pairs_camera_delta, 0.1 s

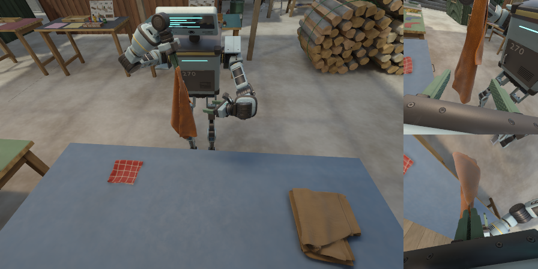R -131 -357 962, 28 79 55, 56 -60 58, 3. L 44 -153 996, -76 -18 62, 59 -59 55, 78. Base. Camera 1736, -4 -69 -72

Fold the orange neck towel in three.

R: position x=+0 y=+0 z=+0 grip=+3 | base forward=+0 left=+0 turn_left=+0.0
